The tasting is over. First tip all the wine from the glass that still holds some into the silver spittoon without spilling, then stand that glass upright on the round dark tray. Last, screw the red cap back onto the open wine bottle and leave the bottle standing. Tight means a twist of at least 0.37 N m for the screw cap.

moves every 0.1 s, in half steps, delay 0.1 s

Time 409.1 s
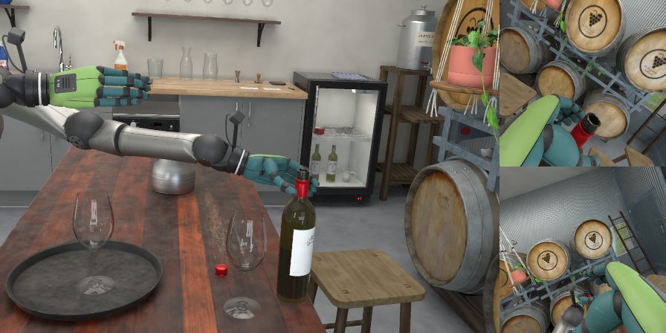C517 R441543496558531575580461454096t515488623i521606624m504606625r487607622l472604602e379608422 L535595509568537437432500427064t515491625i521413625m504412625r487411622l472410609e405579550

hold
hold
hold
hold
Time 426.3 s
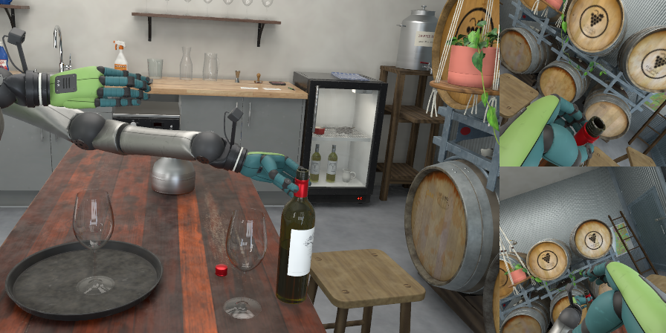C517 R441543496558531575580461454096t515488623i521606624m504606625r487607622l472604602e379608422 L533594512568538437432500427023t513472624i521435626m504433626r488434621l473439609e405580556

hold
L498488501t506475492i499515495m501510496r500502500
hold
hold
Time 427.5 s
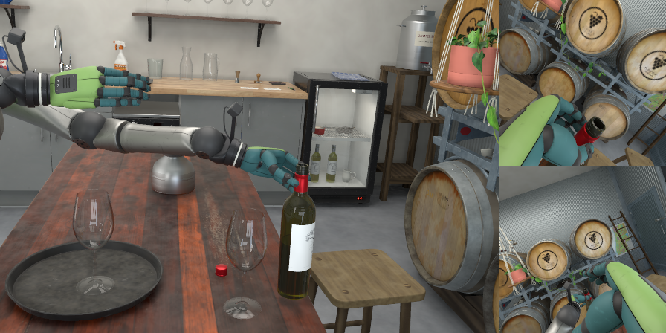C517 R441543496558531575580461454096t515488623i521606624m504606625r487607622l472604602e379608422 L533591512568538437432500427023t513472624i520435626m504433626r488435621l473439609e406580557

hold
hold
hold
hold
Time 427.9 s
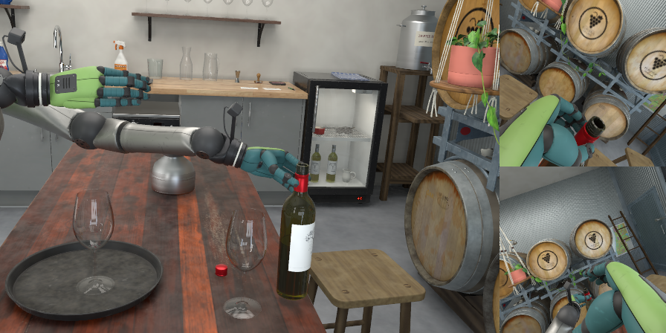C517 R441543496558531575580461454096t515488623i521606624m504606625r487607622l472604602e379608422 L533591512568538437432500427023t514472624i520435626m503434626r488435621l473439609e406580557

hold
hold
hold
hold
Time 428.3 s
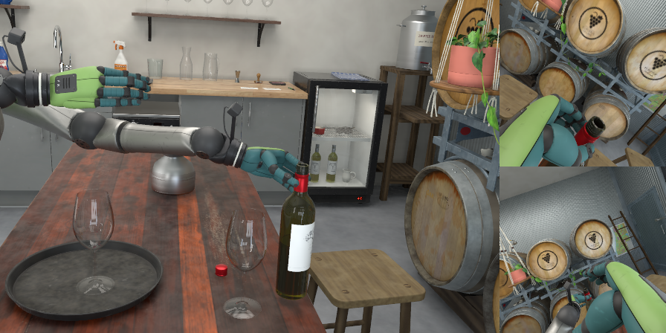C517 R441543496558531575580461454096t515488623i521606624m504606625r487607622l472604602e379608422 L533591512568538437432500427023t514472624i520435626m503434625r488435621l473439609e406580557

hold
hold
hold
hold
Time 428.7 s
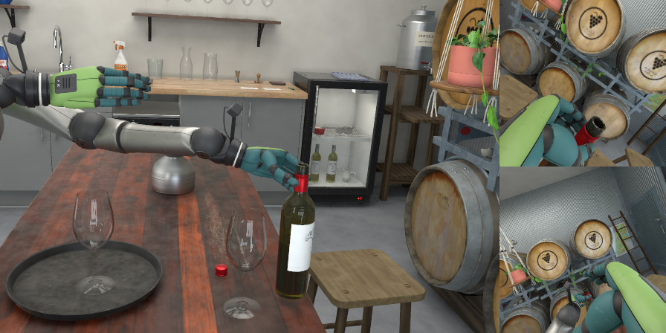C517 R441543496558531575580461454096t515488623i521606624m504606625r487607622l472604602e379608422 L533591512568538437432500427023t514472624i520435626m503434625r488435621l473439609e406580557

hold
hold
hold
hold
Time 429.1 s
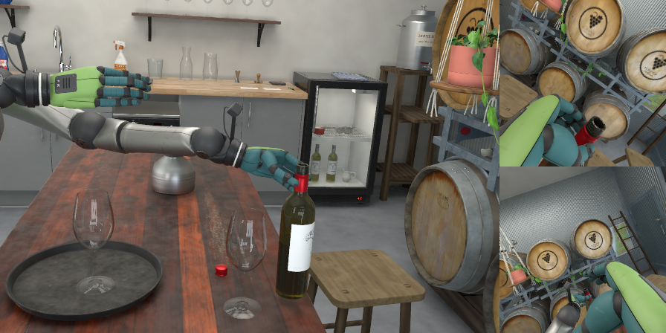C517 R441543496558531575580461454096t515488623i521606624m504606625r487607622l472604602e379608422 L533591512568538437432500427023t514472624i520435626m503434625r488435621l473439609e406580557

hold
hold
hold
hold
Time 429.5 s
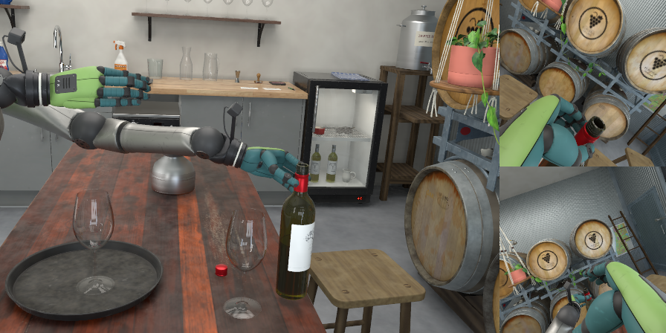C517 R441543496558531575580461454096t515488623i521606624m504606625r487607622l472604602e379608422 L533591512568538437432500427023t514472624i520435626m503434625r488435621l473439609e406580557

Lt506475491i500516494m501510496r500500501
hold
hold
Lr500502500
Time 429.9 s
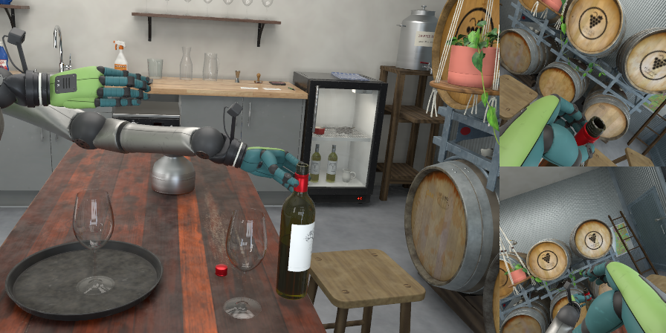C517 R441543496558531575580461454096t515488623i521606624m504606625r487607622l472604602e379608422 L533591512568538437432500427023t514473624i521436625m504434625r488435622l473439609e406580557

hold
hold
hold
hold
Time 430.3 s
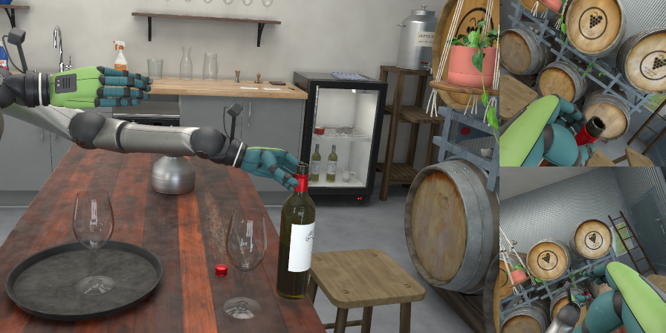C517 R441543496558531575580461454096t515488623i521606624m504606625r487607622l472604602e379608422 L533591512568538437432500427023t515473624i521436625m504434625r488435622l473439609e406580557

Lr500503499
hold
hold
hold
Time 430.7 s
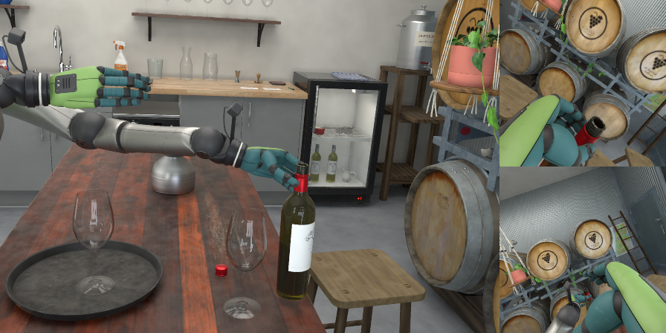C517 R441543496558531575580461454096t515488623i521606624m504606625r487607622l472604602e379608422 L533591512568538437432500427023t515473624i521436625m504434625r487435622l473439609e406580557

hold
hold
hold
hold
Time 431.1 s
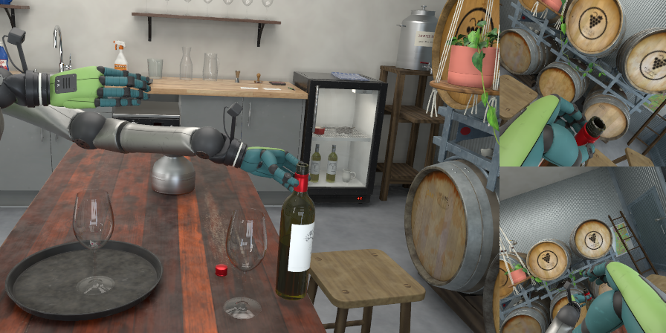C517 R441543496558531575580461454096t515488623i521606624m504606625r487607622l472604602e379608422 L533591512568538437432500427023t515473624i521436625m504434625r487436622l473439609e406580557

hold
hold
hold
hold
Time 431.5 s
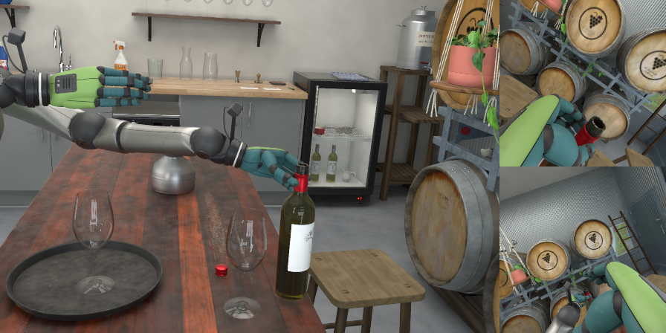C517 R441543496558531575580461454096t515488623i521606624m504606625r487607622l472604602e379608422 L533591512568538437432500427023t515473624i521436625m504434625r487436622l473439609e406580557

hold
hold
hold
L496492502t506472490
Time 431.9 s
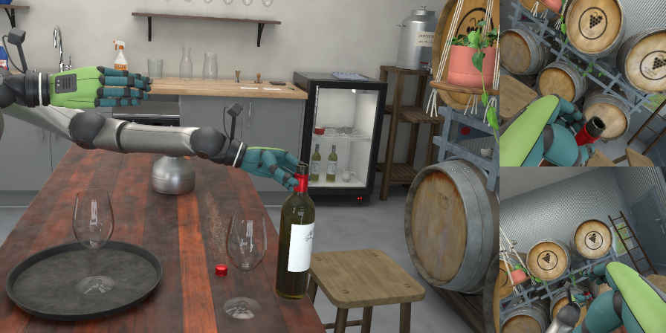C517 R441543496558531575580461454096t515488623i521606624m504606625r487607622l472604602e379608422 L533591512568538437432500427023t515473624i521436625m504434625r487436622l473439609e406580557

L492488506i499516494
L486484512
L479480517500502500500m501510496
L470478524499506498500e490522556
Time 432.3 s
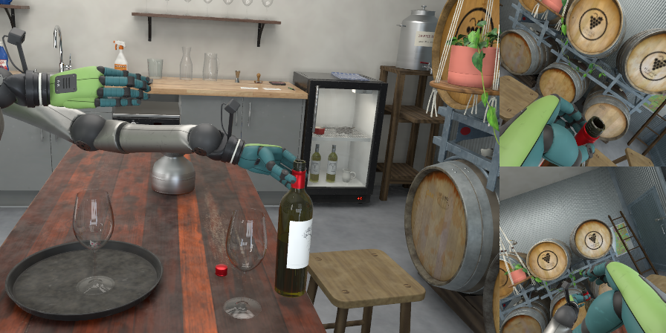C517 R441543496558531575580461454096t515488623i521606624m504606625r487607622l472604602e379608422 L531589513568538437432500427023t515473624i520436625m504434625r487436622l473439609e405582560

L462478530499510498500
L452478533500514500500
L445478532500516500500
L440482528500520500500
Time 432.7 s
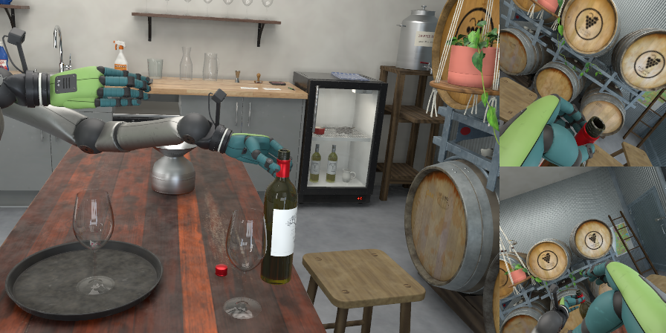C517 R441543496558531575580461454096t515488623i521606624m504606625r487607622l472604602e379608422 L522585520563538432426500432023t515473624i520436625m504435625r487436622l473439609e402588574

L437488522500526500500e473510585
L433490514499528498500e471504584
L431492505497528499500e471500575
L430492495498530501500e474496564
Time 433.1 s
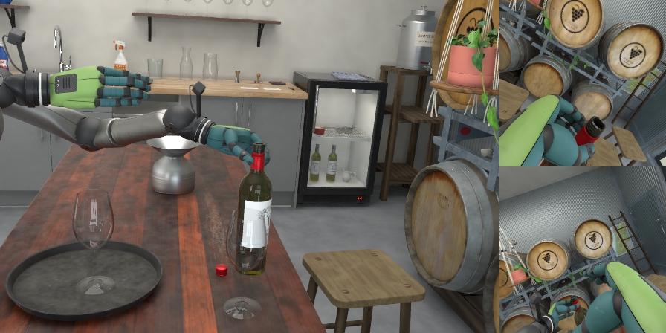C517 R441543496558531575580461454096t515488623i521606624m504606625r487607622l472604602e379608422 L508584523550538422416501446023t515473624i519436625m504435625r487436622l473439609e396591591

L431494488500530500500e477492556
L432498480500528500500e479490548
L435500477497528499500e480492541
L437502473497526499500e484494530
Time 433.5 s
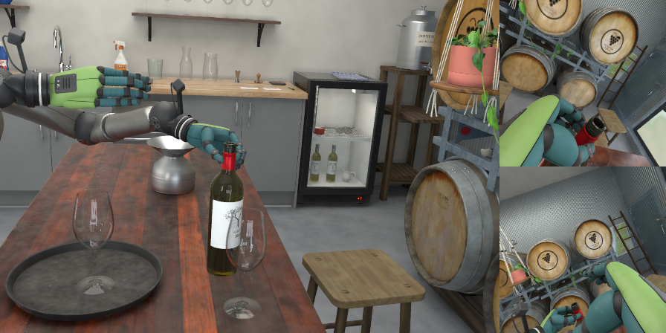C517 R441543496558531575580461454096t515488623i521606624m504606625r487607622l472604602e379608422 L492584519532538413406500465023t515473624i519436625m504435625r487436622l473439609e390590604

L438504471500522500500e486496525
L445508471500518500500e487500518
L453512474498516501500e488504513
L460518478498512501500e489506510
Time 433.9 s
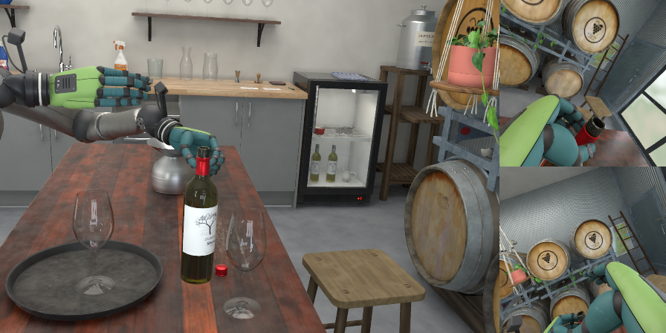C517 R441543496558531575580461454096t515488623i521606624m504606625r487607622l472604602e379608422 L479586513518537409402500480023t515473624i519436625m504435625r488437622l473439609e387590609

L469518482500508500500
L479520488500506500500
L488520495
L492516497
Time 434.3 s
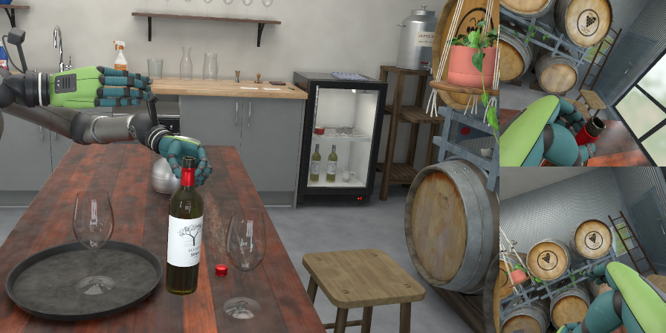C517 R441543496558531575580461454096t515488623i521606624m504606625r487607622l472604602e379608422 L473591509513537408401500486023t515473624i519436625m504435625r488437622l473439609e385592610

L495510498
L497504499
L500500500
hold
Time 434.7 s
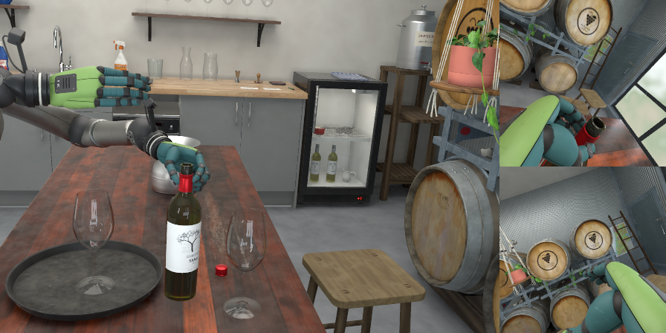C517 R441543496558531575580461454096t515488623i521606624m504606625r487607622l472604602e379608422 L472594509513537408401500486023t515473624i519436625m504435625r487437622l473439609e384594610

hold
hold
hold
hold
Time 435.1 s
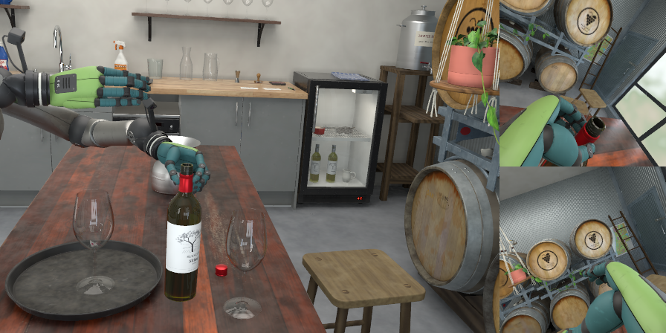C517 R441543496558531575580461454096t515488623i521606624m504606625r487607622l472604602e379608422 L472594509513537408401500486023t515473624i519436625m504435625r488437622l473439609e384594610

hold
Lt505471489i501516494m500509496r500501500
hold
hold
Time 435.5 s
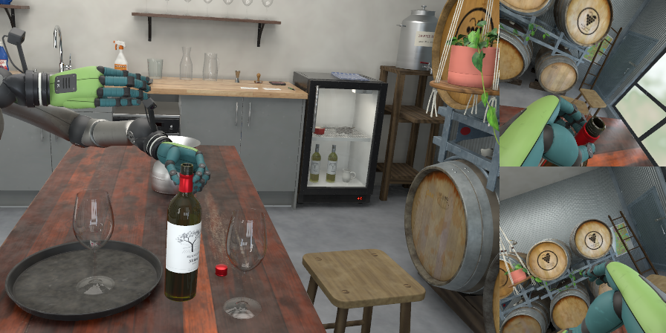C517 R441543496558531575580461454096t515488623i521606624m504606625r487607622l472604602e379608422 L472594509513537408401500486023t515473624i520436625m504435625r488436622l473439609e384594610

hold
hold
hold
hold
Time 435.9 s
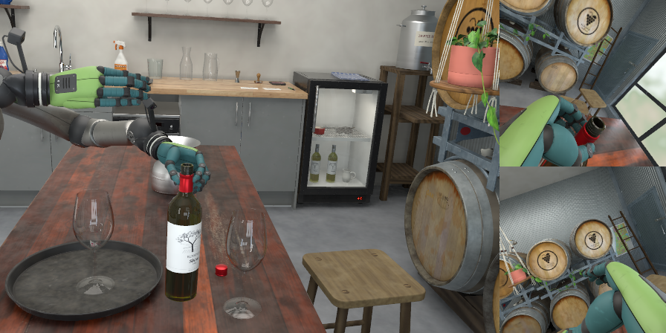C517 R441543496558531575580461454096t515488623i521606624m504606625r487607622l472604602e379608422 L472594509513538408401500486023t515473624i521436625m504435625r488436622l473439609e384594610

hold
hold
hold
hold
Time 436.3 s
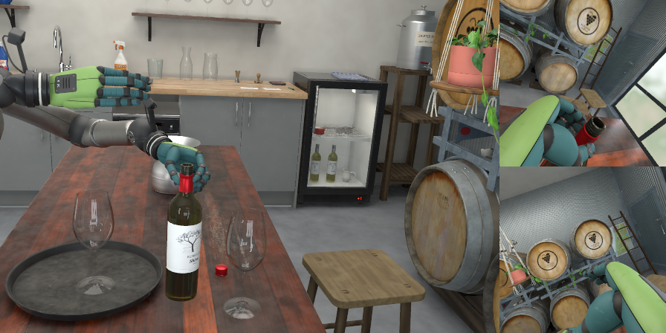C517 R441543496558531575580461454096t515488623i521606624m504606625r487607622l472604602e379608422 L472594509513538408401500486023t515473624i521436625m504434625r488436622l473439609e384594610

hold
hold
hold
hold
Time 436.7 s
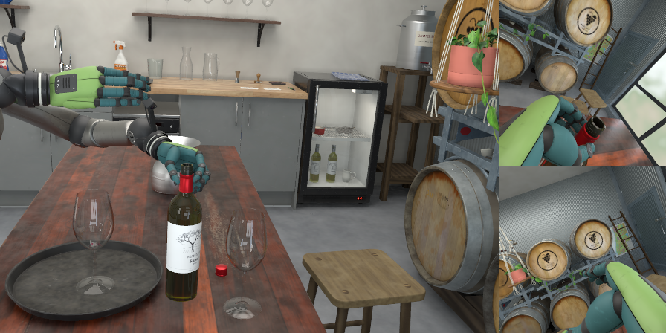C517 R441543496558531575580461454096t515488623i521606624m504606625r487607622l472604602e379608422 L472594509513538408401500486023t515473624i521436625m504434625r488436622l473439609e384594610

hold
hold
hold
hold
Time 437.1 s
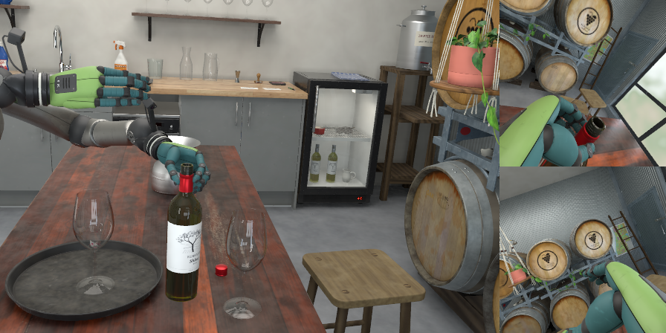C517 R441543496558531575580461454096t515488623i521606624m504606625r487607622l472604602e379608422 L472594509513538408401500486023t515473624i521436625m504434625r488436622l473439609e384594610

hold
hold
hold
hold
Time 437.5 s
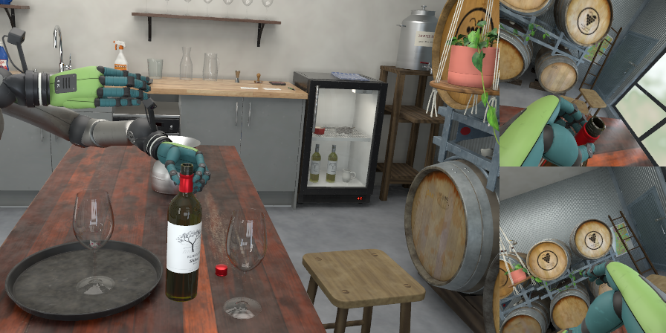C517 R441543496558531575580461454096t515488623i521606624m504606625r487607622l472604602e379608422 L472594509513538408401500486023t515473624i521436625m504434625r488436622l473439609e384594610

hold
hold
hold
hold
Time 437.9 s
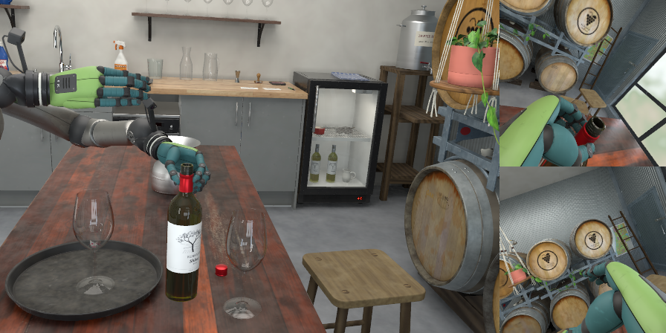C517 R441543496558531575580461454096t515488623i521606624m504606625r487607622l472604602e379608422 L472594509513538408401500486023t515473624i521436625m504434625r488436622l473439609e384594610

hold
hold
hold
hold
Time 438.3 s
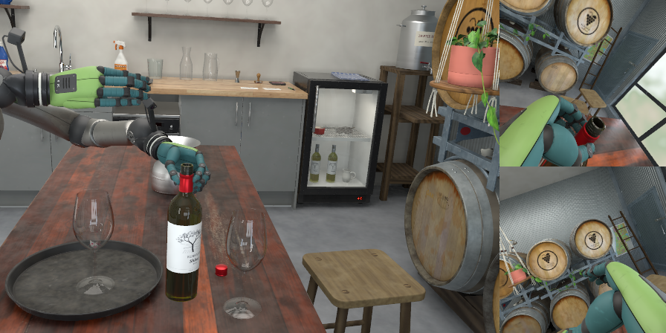C517 R441543496558531575580461454096t515488623i521606624m504606625r487607622l472604602e379608422 L472594509513538408401500486023t515473624i521436625m504434625r488436622l473439609e384594610

hold
hold
hold
hold
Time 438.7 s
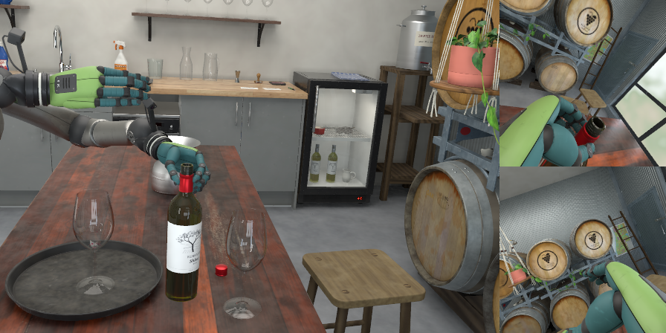C517 R441543496558531575580461454096t515488623i521606624m504606625r487607622l472604602e379608422 L472594509513538408401500486023t515473624i521436625m504434625r488436622l473439609e384594610

hold
hold
hold
hold
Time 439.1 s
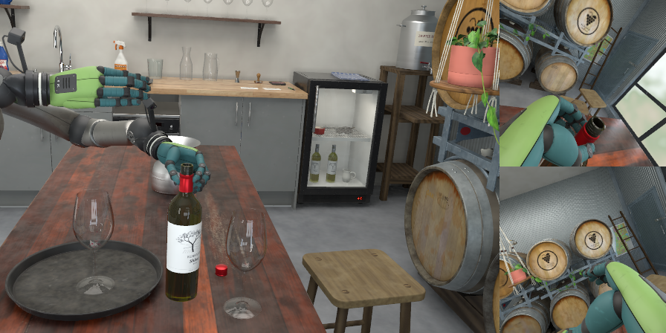C517 R441543496558531575580461454096t515488623i521606624m504606625r487607622l472604602e379608422 L472594509513538408401500486023t515473624i521436625m504434625r488436622l473439609e384594610

L498498501
L498502501
L500506500
L501508502
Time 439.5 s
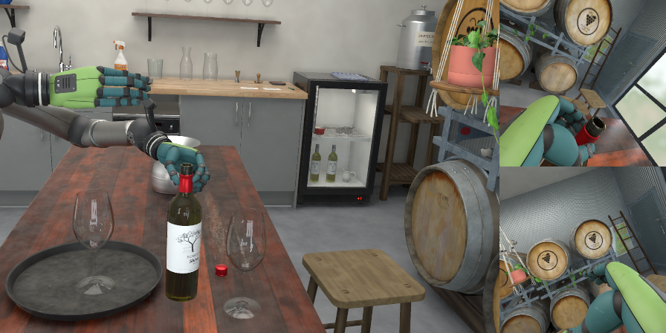C517 R441543496558531575580461454096t515488623i521606624m504606625r487607622l472604602e379608422 L472594509513537408401500486023t515473624i521436625m504435625r488436622l473439609e383594610

L500496500500500500500
hold
L500496500
hold
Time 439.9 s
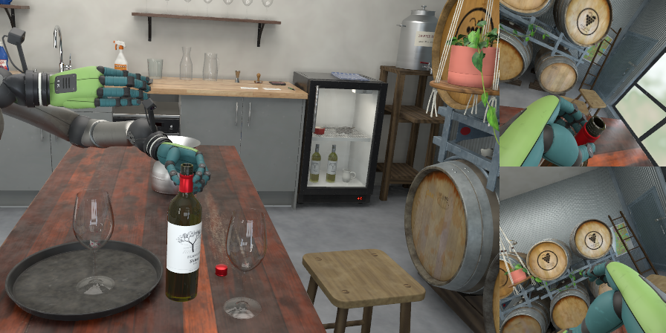C517 R441543496558531575580461454096t515488623i521606624m504606625r487607622l472604602e379608422 L472594509513537408401500486023t516473624i521436625m504435625r487436622l473439609e384595610

hold
hold
Lt504472490i499516495r500503499
hold
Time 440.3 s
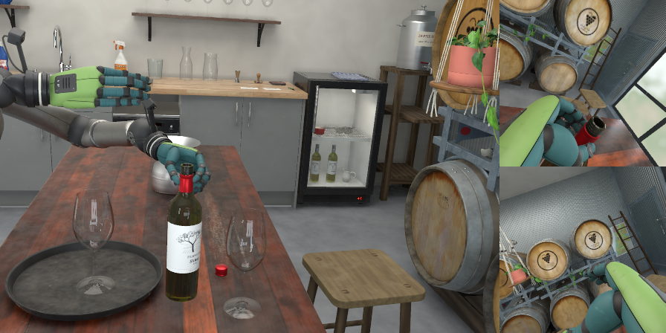C517 R441543496558531575580461454096t515488623i521606624m504606625r487607622l472604602e379608422 L472594509513537408401500486023t516473624i521436625m504435625r487436622l473439609e384595610

hold
hold
hold
hold
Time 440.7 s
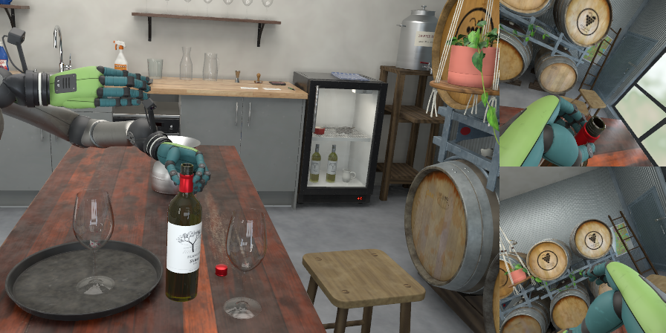C517 R441543496558531575580461454096t515488623i521606624m504606625r487607622l472604602e379608422 L472594509513537408401500486023t515473624i520436625m504435625r487436622l473439609e384595610

hold
hold
hold
hold
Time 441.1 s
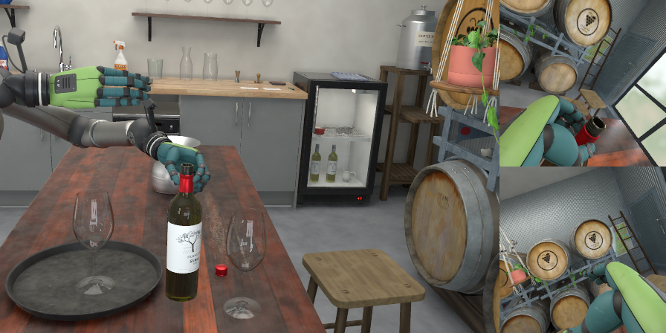C517 R441543496558531575580461454096t515488623i521606624m504606625r487607622l472604602e379608422 L472594509513537408401500486023t515473624i520436625m504435625r487436622l473439609e383595610

hold
hold
hold
hold
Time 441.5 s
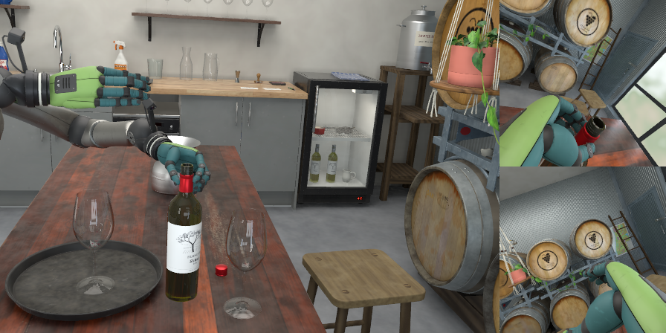C517 R441543496558531575580461454096t515488623i521606624m504606625r487607622l472604602e379608422 L472594509513537408401500486023t515473624i520436625m504435625r487436622l473439609e383595610

hold
hold
hold
hold
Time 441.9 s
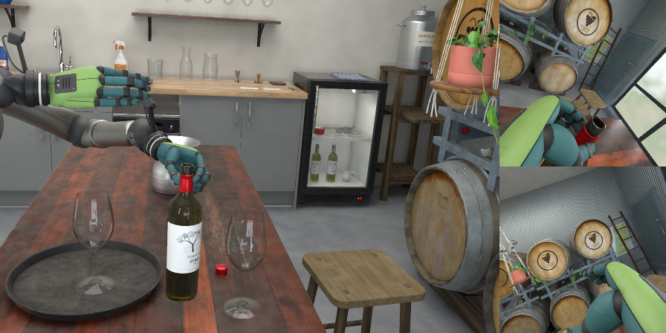C517 R441543496558531575580461454096t515488623i521606624m504606625r487607622l472604602e379608422 L472594509513537408401500486023t515473624i520436625m504435625r487436622l473439609e383595610

Lt503472490
hold
hold
hold
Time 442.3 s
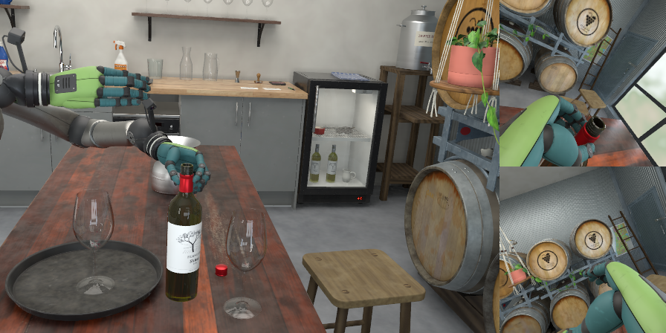C517 R441543496558531575580461454096t515488623i521606624m504606625r487607622l472604602e379608422 L472594509513537408401500486023t515473624i520436625m504435625r487436622l473439609e383595610

hold
hold
hold
hold
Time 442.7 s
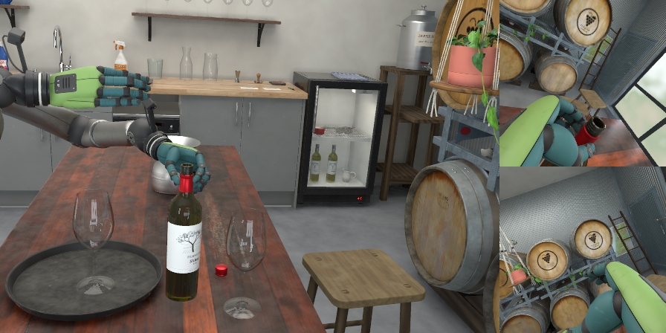C517 R441543496558531575580461454096t515488623i521606624m504606625r487607622l472604602e379608422 L472594509513537408401500486023t515473624i520436626m504435625r487436622l473439609e384595610

hold
hold
hold
hold
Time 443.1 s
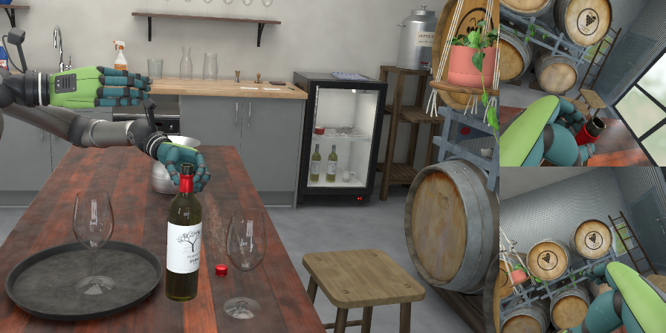C517 R441543496558531575580461454096t515488623i521606624m504606625r487607622l472604602e379608422 L472594509513537408401500486023t515473624i520436626m504435625r487436622l473439609e384595610

hold
hold
hold
hold
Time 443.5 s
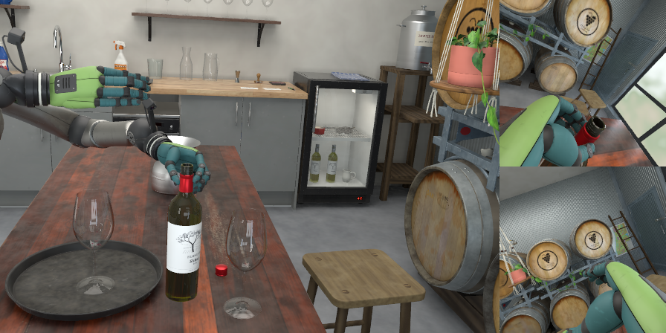C517 R441543496558531575580461454096t515488623i521606624m504606625r487607622l472604602e379608422 L472594509513537408401500486023t515473624i520436626m504435625r487436622l473439609e384595610

hold
hold
hold
hold
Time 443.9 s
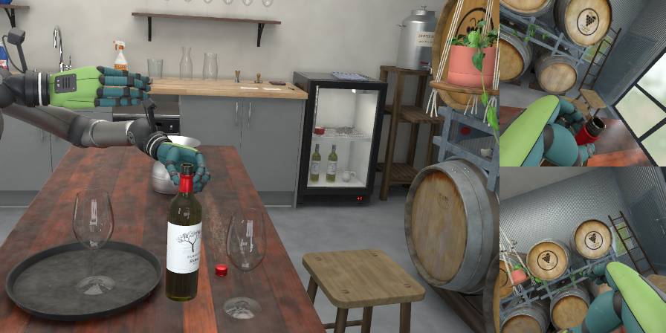C517 R441543496558531575580461454096t515488623i521606624m504606625r487607622l472604602e379608422 L472594509513537408401500486023t515473624i520436626m504435625r487436622l473439609e384595610

hold
hold
hold
hold
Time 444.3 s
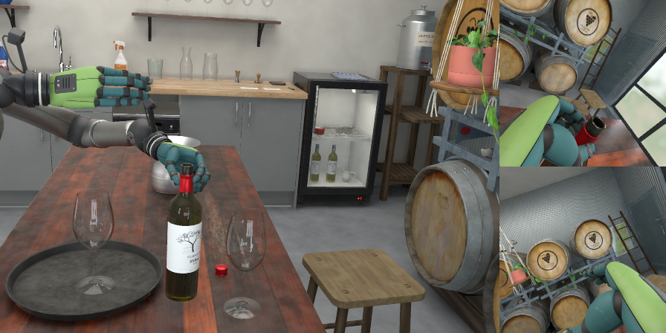C517 R441543496558531575580461454096t515488623i521606624m504606625r487607622l472604602e379608422 L472594509513537408401500486023t515473624i520436626m504435625r487436622l473439609e384595610

hold
hold
hold
hold
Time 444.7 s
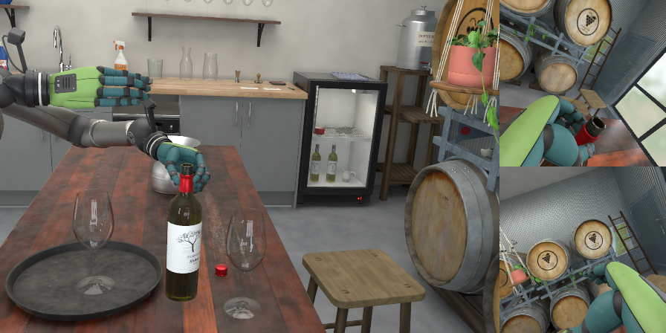C517 R441543496558531575580461454096t515488623i521606624m504606625r487607622l472604602e379608422 L472594509513537408401500486023t515473624i520436626m504435625r487436622l473439609e384595610

hold
hold
L498502501t502479494i500513496m500507498
Lt501493498i500504499m500502499r500501500
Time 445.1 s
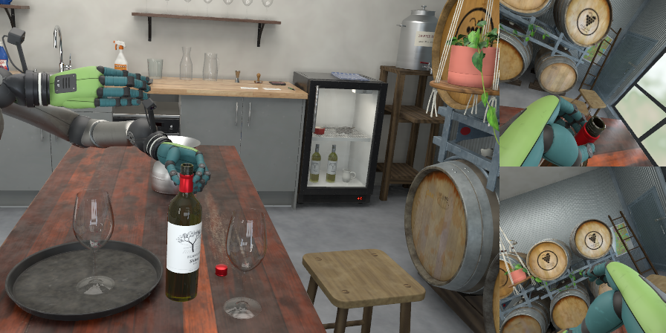C517 R441543496558531575580461454096t515488623i521606624m504606625r487607622l472604602e379608422 L472594509513537408401500486023t515473624i520436626m504435625r487436622l473439609e384595610

Lt500501500i500499500m500499500r500499500l500499500
Lt500501500i500498500m500499500r500498500l500498500
Lt500501500i500498500m500498500r500497500l500497500
Lt500501500i500498500m500497500r500497500l500497500
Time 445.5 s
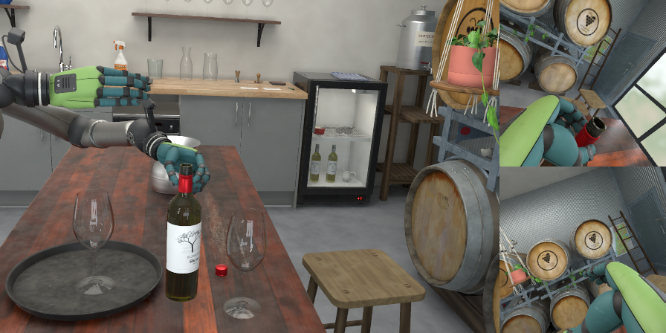C517 R441543496558531575580461454096t515488623i521606624m504606625r487607622l472604602e379608422 L472594509513537408401500486027t514476625i520434626m503433625r487435622l473438609e383595610

Lt500504500i500494500m500494500r500493500l500493500
Lt500509499i500490500m500490500r500490500l500488501
Lt501515499i500486500m500486500r500489500l500485500
Li501488500m500489500r500488500l500485500
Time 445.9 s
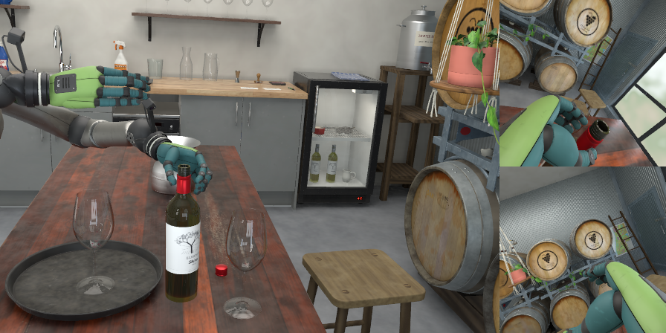C517 R441543496558531575580461454096t515488623i521606624m504606625r487607622l472604602e379608422 L472594509513537408401500486043t515483624i520425626m503424625r487426622l473427610e383595610

L500500500t500506500r500491500
Ll500494499
hold
hold
